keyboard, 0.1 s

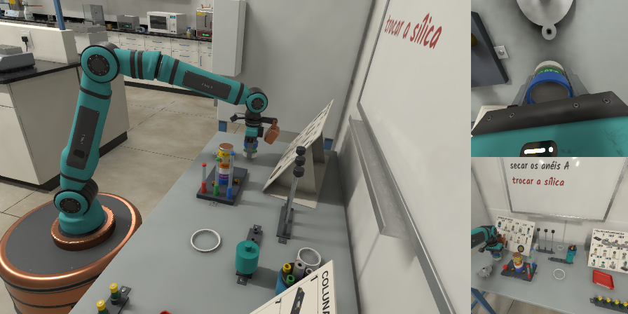R 100 545 1037, 0 100 0, 16 0 99, 59. Camera 588, 3 49 87, 100 -7 0

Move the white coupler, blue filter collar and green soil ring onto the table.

> f5 x5
